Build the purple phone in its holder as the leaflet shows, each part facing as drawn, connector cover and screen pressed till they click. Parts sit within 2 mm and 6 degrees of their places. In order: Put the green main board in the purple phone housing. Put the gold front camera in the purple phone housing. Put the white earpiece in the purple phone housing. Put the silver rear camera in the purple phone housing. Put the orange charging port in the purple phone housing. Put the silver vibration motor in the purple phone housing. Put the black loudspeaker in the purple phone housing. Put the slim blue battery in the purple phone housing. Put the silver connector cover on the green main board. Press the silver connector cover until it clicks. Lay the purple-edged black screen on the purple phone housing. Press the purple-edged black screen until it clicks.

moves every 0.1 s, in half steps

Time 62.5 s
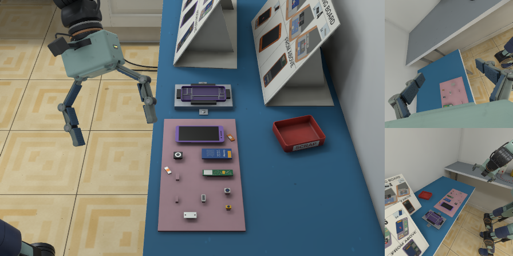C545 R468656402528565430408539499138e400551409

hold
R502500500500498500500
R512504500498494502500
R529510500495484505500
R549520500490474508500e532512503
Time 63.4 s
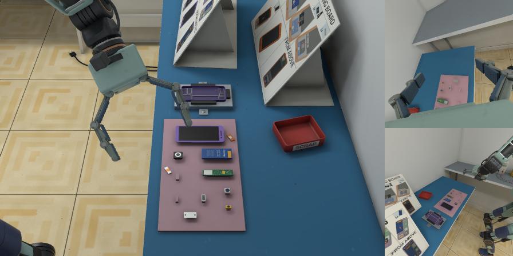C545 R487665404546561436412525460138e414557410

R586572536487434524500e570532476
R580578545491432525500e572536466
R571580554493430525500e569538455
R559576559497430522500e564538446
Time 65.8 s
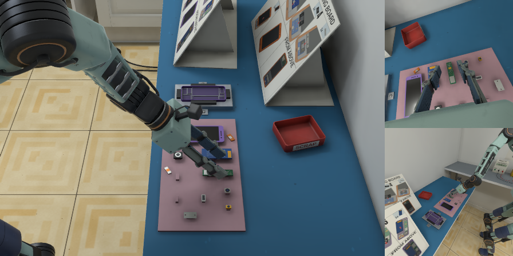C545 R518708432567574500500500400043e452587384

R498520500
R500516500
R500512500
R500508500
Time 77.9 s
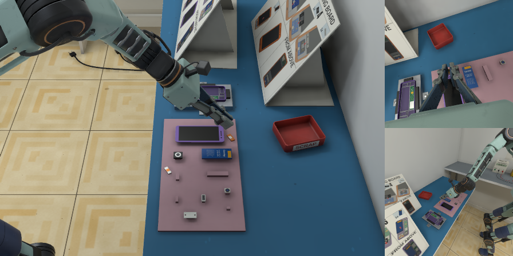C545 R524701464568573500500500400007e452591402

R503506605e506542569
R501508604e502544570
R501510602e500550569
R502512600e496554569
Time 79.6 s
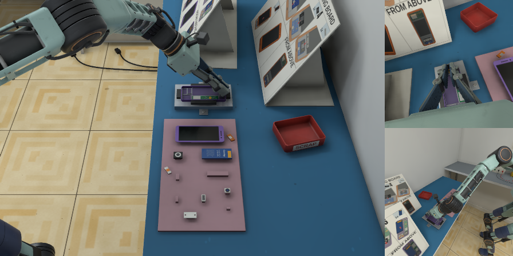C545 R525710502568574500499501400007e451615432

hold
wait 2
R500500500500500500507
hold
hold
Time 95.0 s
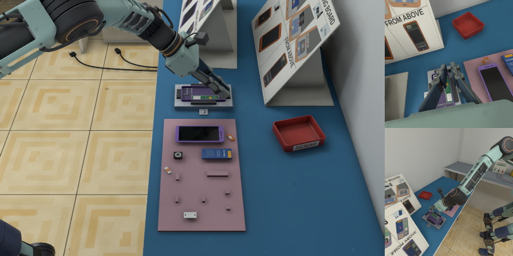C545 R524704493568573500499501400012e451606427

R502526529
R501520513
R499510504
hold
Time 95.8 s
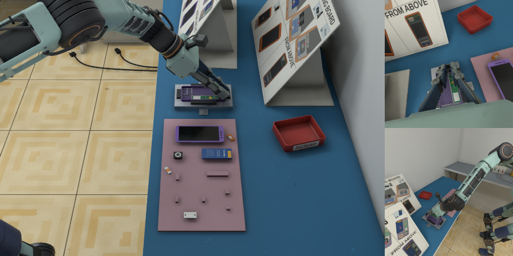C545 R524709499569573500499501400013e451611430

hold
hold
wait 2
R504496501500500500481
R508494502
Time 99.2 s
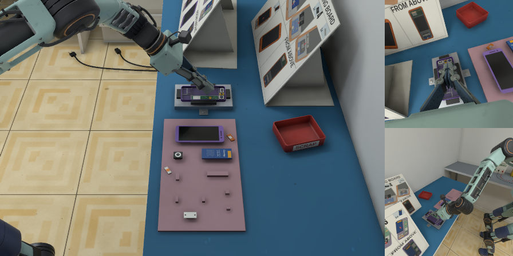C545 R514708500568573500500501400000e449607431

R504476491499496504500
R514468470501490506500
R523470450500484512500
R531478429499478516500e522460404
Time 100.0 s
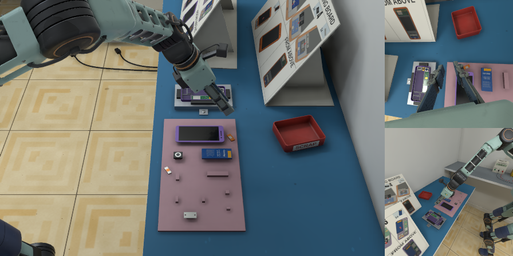C545 R524701476551585515529500404029e455595400

R528520434494470521500
R521526449494476517500
R514528462496482511500
R506524479497490505500
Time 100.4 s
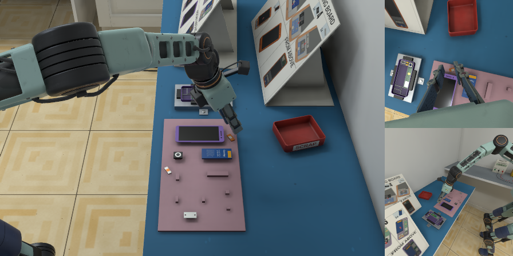C545 R529707463536591519546501411029e460603387

R504518491
R500510498
hold
R500500500
hold
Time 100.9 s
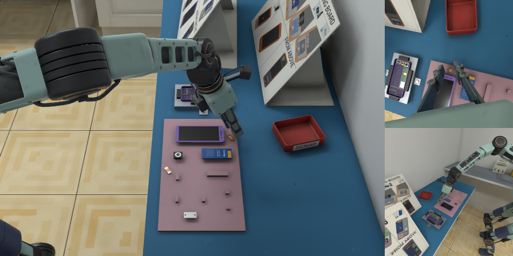C545 R530709463536591519546500411029e460605386

hold
R502508500
R504514501
R504516501
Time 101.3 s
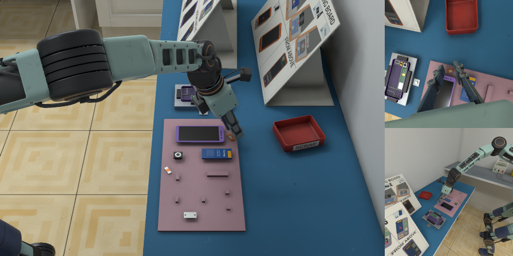C545 R530711463536591519546500411029e461606387

R502516500
R502514500
R500508498
R500504498
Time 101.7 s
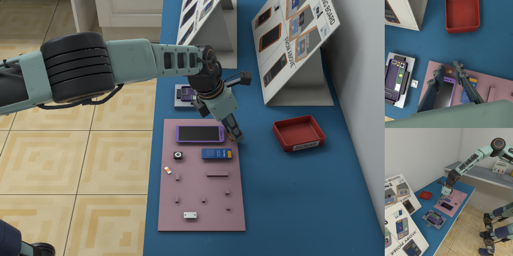C545 R530713463536591519547500411029e461607388

hold
R500502500
hold
hold
R500502500500500500492
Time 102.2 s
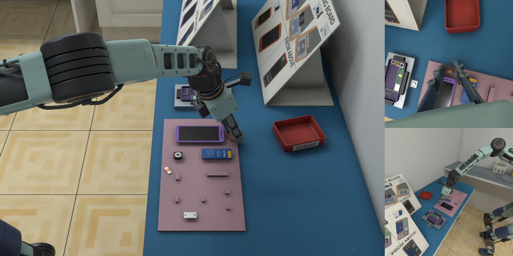C545 R530713463536591519546500411029e461607388

hold
hold
R500500502
hold
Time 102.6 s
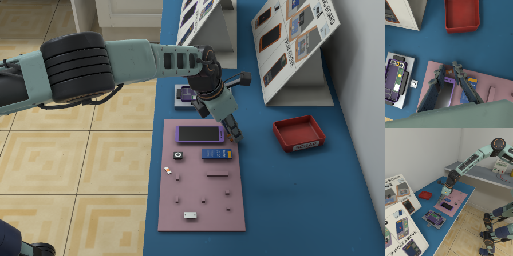C545 R530713463536591519546500411023e461607388

R500500500500500500497
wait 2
R499484504
R494466511500504500500
R477452532500510500500
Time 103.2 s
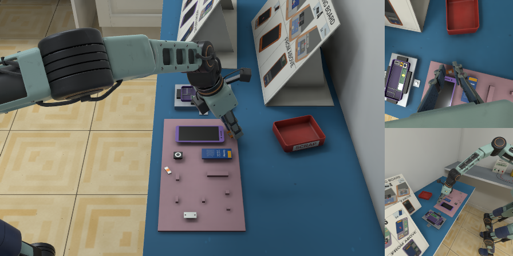C545 R530710464536591519545500411023e460605388

R462450557500516500500e485464544
R449458579500524500500e484472566
R443472586500528502500
R438484589500530502500
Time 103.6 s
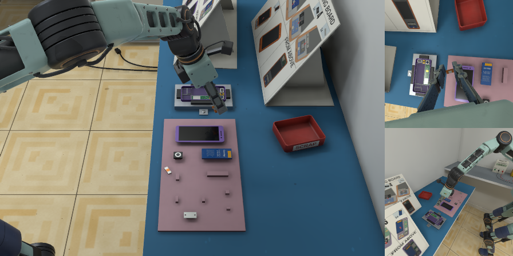C545 R519701479538592513530501405023e457599401

R439492589498530500500
R439500589498530500500
R442510582500530500500
R453520568500524500500e481530572
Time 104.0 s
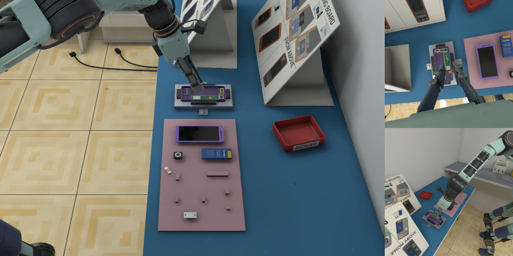C545 R506701499539592504507501400023e451600422

R467526548500516500500e489534553
R482528527500508500500
R491524512
R497512504502500498500
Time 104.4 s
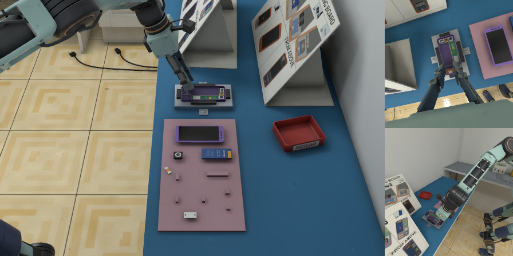C545 R501706506540592500499501400023e449606430

hold
R500500500
hold
R500502500
R500506500500500502500
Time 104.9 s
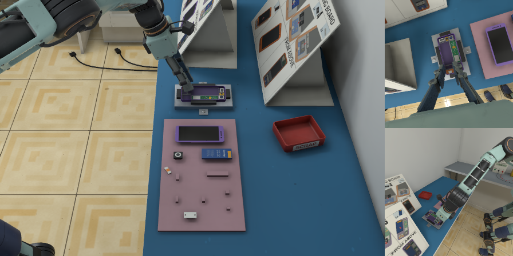C545 R501707506540592501499502400023e449606430

R500510502498500502500
R500510502
R500506500
R500504500
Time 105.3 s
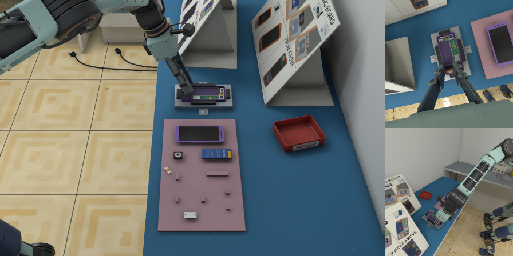C545 R501709506539592500499501400023e449607431

hold
hold
hold
R500500498
R500500498500502498500
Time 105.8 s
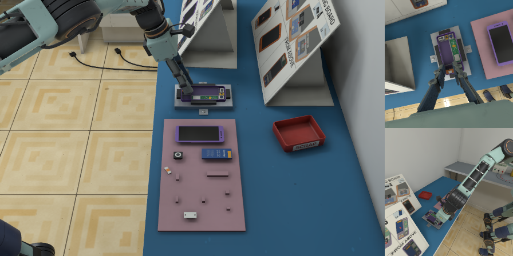C545 R501709506539592500499501400023e449608431

hold
hold
hold
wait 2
R500500500500500500506
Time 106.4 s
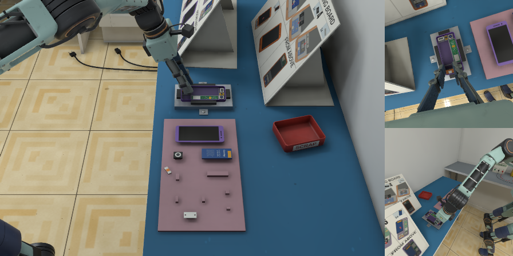C545 R501709506540592500498501400023e449607431

hold
hold
hold
hold
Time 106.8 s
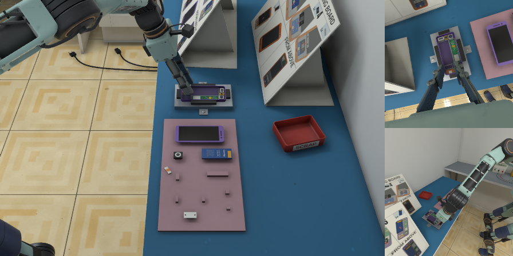C545 R501709506540592500498501400030e449607431

hold
R499486494
R498472481500498498497
R493468454499492494500
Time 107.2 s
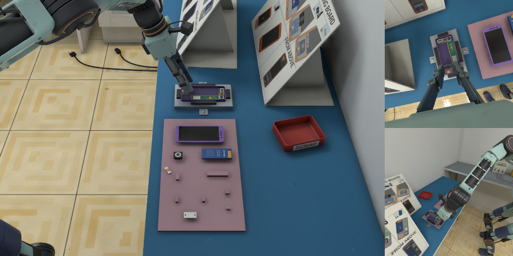C545 R500705503541591501500501400026e449604429

R489472426500486490500
R486480409501482486500e493424427
R486486401502480482500e484426427
R484494399502478482500e479430434
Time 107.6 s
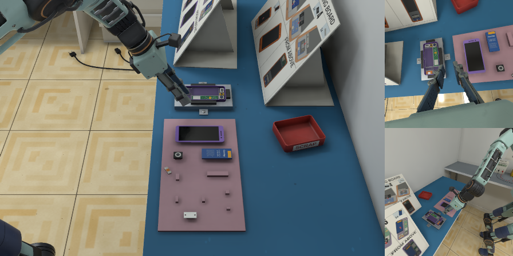C545 R497702483552585509514501401027e447587415

R482496398502478482500e479440436
R481500396502478482500e486456432
R480504398504476482500e496474422
R482508400504476482500e507492409
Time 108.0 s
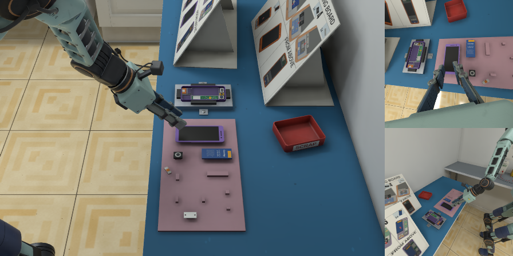C545 R493702460561576521532500405027e444577399

R483508405506478483500e512506402
R486508430507482487500e513512417
R492506451504486491500e511516437
R496508462502490492500
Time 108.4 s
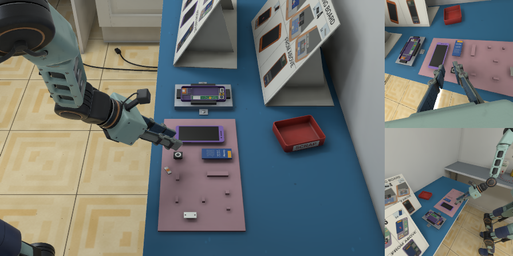C545 R490703446564570531543500410027e446579381

R491512463503490495500e516544411
R489512463503490495500e522592345
R493512466503492495500e513642311
R496512471504492493500e489676308
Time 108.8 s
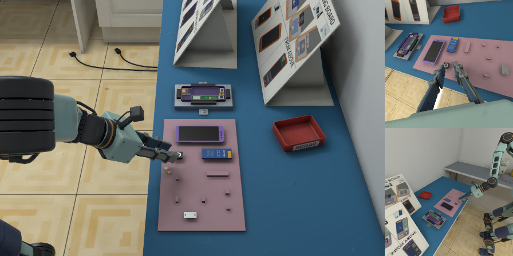C545 R488706438565567537549500413027e450597352

R497512473504492493500e460688330
R500514480e455658384
R500516490e468606440
Re484556476
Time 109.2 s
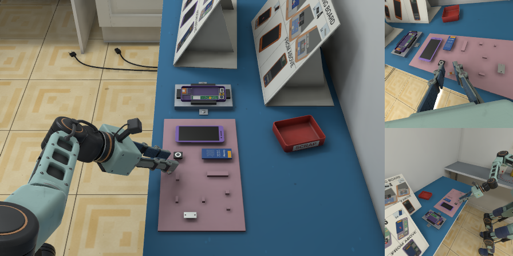C545 R488709434566564539551500414027e443629327

R500506500
hold
R498502500502500500500
hold
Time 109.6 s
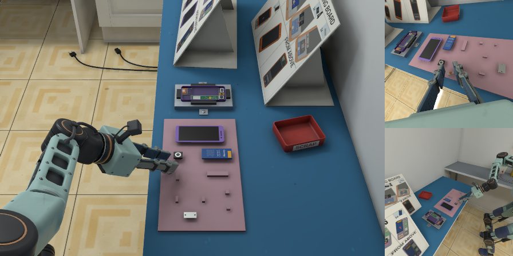C545 R488709434566564540551500414027e442632325

R500500500
R500502502
R498508502e493532492
R496514499e481562482
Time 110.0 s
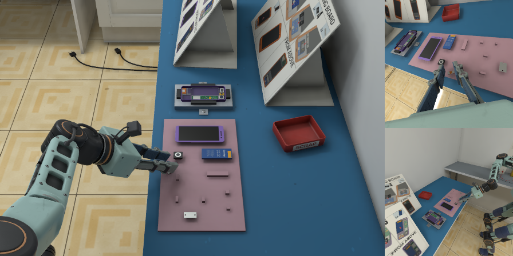C545 R488710434566564540551500414027e441635325

R498516500e477574483
R500512500e477566485
R500512500e478556487
R500508500e481546492
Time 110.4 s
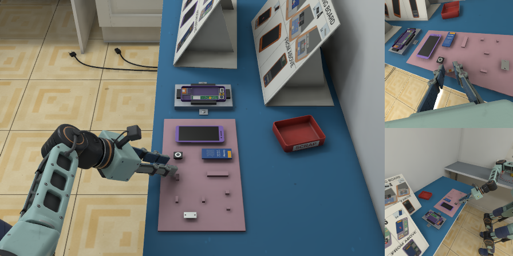C545 R488713434566564540551500414027e436648321

R498506500e488530498
R500504500e492520498
R500502500
hold
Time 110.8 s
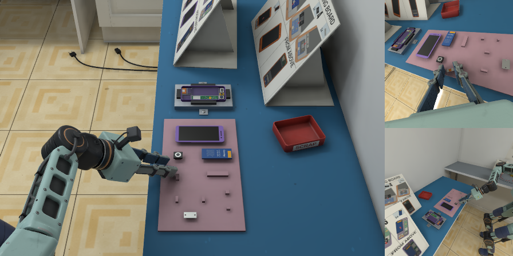C545 R488714434566564539551500414027e434653321

hold
R500500500500500500492
hold
hold
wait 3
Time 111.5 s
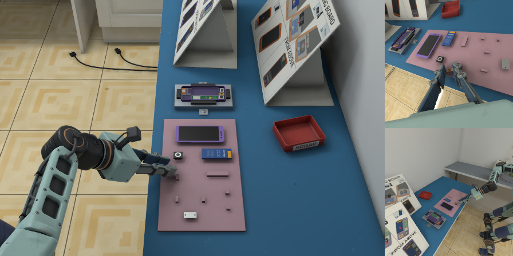C545 R488714434566564539551500414021e434653321

R501484504
R501468513500502500500
R506458540500508500500e546494542
R512456568500512502500e571510580
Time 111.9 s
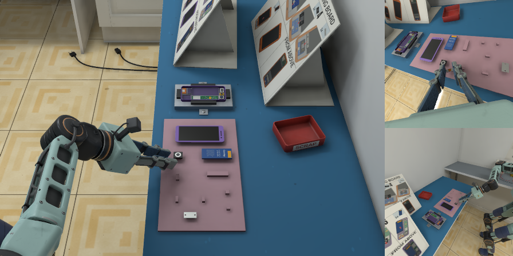C545 R488708437567564538549500413021e439651325

R516466589500518502500e594496618
R518478598498522500500e597484641
R520484602498524498500e585474659
R517488604500524500500e565474657
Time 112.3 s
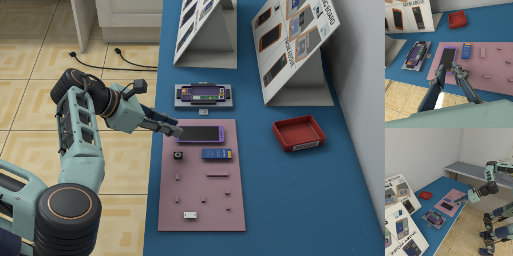C545 R492702458571565527535500406021e459648354

R517490604500522500500e546470653
R517494604500522498500e529466653
R517498606500522498500e515458654
R517502606500522500500e499468651
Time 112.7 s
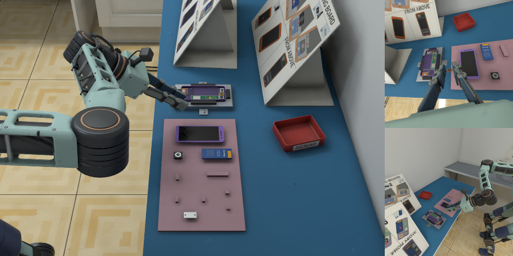C545 R496701482575564515518501402021e466641389

R516508599502522500500e485478640
R516512591502522498500
R515520577500518498500
R509528555500510500500
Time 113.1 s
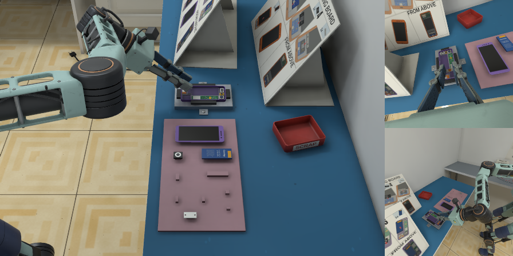C545 R499702500576565503503502400021e460639417

R508526532502504500500
R503522513e494522509
R502516500e500516498
R502506498
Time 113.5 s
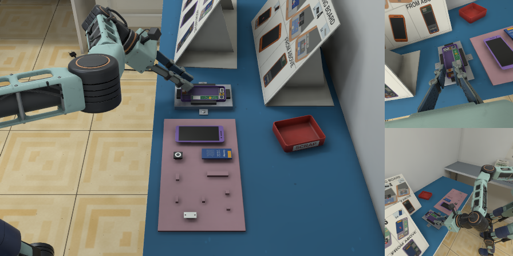C545 R500708507576565501499502400021e458643422

hold
hold
R502504498
R504506499
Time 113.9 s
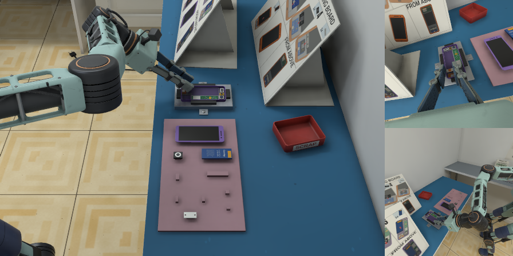C545 R501708506576565501499502400021e458643422

R504504499502500502500
R502504500
hold
hold
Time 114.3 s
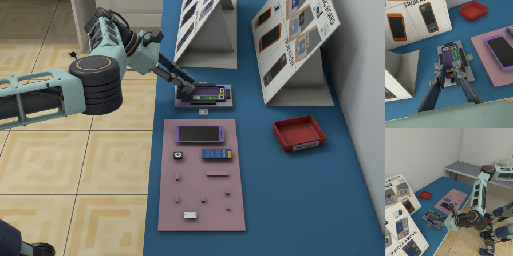C545 R501709506575566501499503400021e458643421

R500500500
hold
hold
R500500500500500500506
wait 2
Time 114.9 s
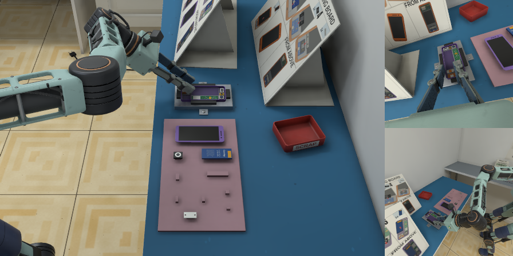C545 R501709506575566502499503400027e458643421

hold
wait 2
R499486494
R499472484
R497466456500500502500e517482457
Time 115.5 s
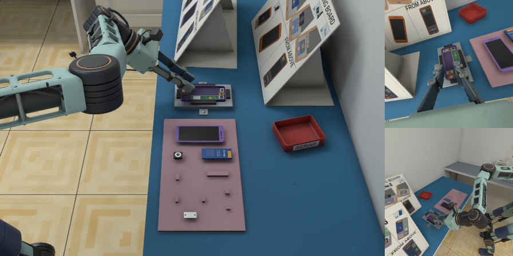C545 R501706505576565502500503400028e459641420

R492472429499500506500e523482431
R492478409499500506500e526482415
R490486402498500508500e521482410
R489496398498502508500e516486405
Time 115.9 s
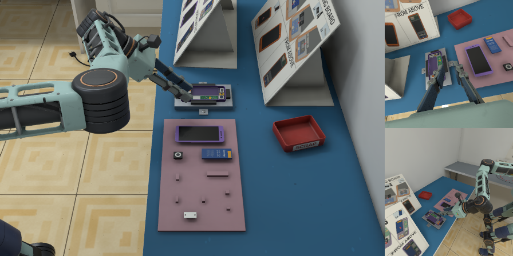C545 R499701486573568502500502400028e464637402

R491494396498502508500e510486404
R489502396496502509500e504492403
R489508398496502509500e498496402
R489512404498502508500e493498407
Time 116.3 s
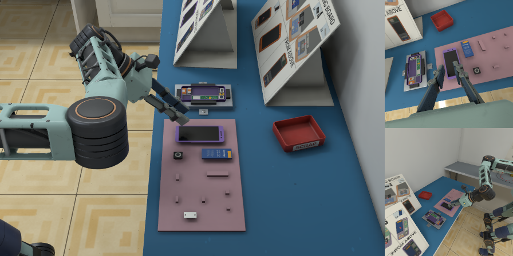C545 R497701464569572501500501400028e465635380

R490516410498500508500
R493520427496500507500e488500432
R495524446
R497526467
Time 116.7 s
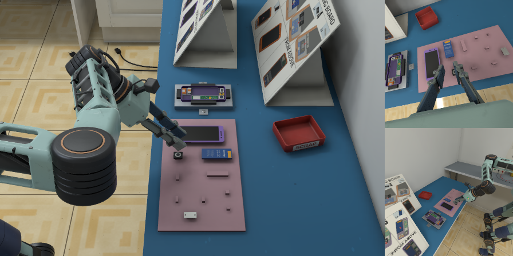C545 R495705448566575500500500400028e463635364

R497520485
R499512496
hold
hold
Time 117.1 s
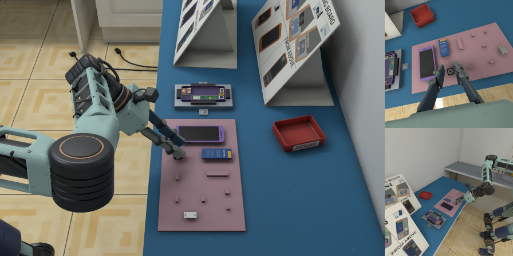C545 R495708445566575499500499400028e462635362

hold
R500504500
R502510500
R502512500
R500510500e500512502
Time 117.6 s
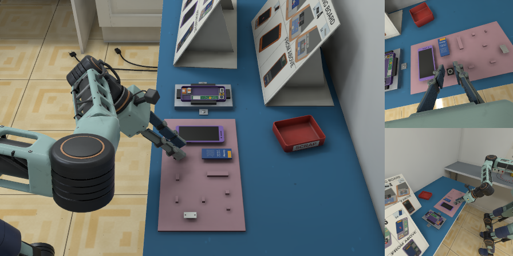C545 R495710446566575499500499400027e462636363

R500508500
R500506500
R500504500
R500504500
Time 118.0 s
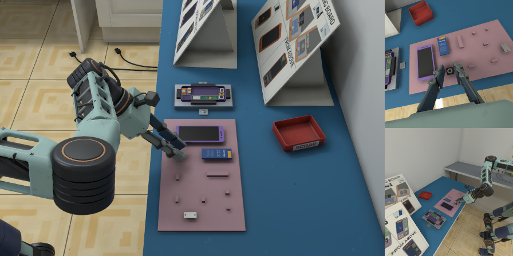C545 R495711446566575499500499400027e462638363

hold
hold
hold
R500500500500500500489
hold
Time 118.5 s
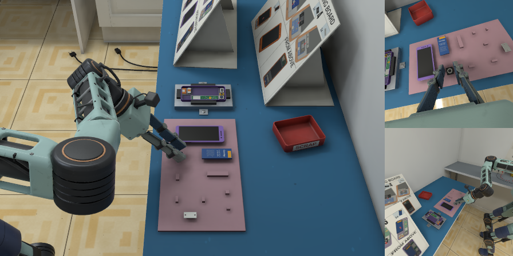C545 R495712446566575499500499400025e462638363

hold
hold
hold
hold
R500486502
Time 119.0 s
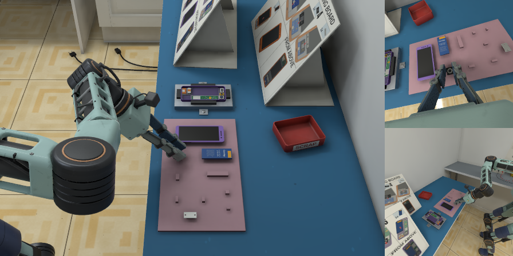C545 R495712446566575499500499400019e462638363

R500470510
R504458531e507486524
R507456555
R508466577e516492573
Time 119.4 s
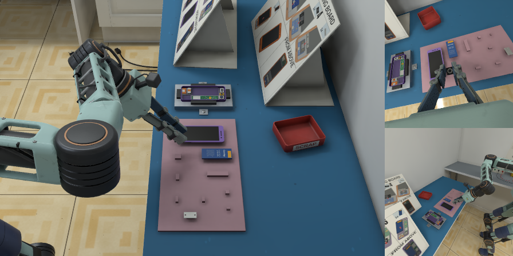C545 R496703454566575499500500400019e464634368

R509476592
R510490598e509502594
R510496598e505512593
R510500598e499512592
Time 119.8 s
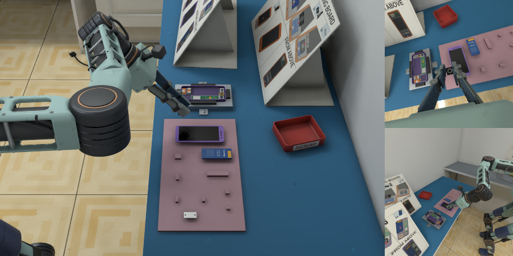C545 R498700476565576499499499400019e466635389

R511506596e495508591
R509514592
R508520581
R505526562e486524556
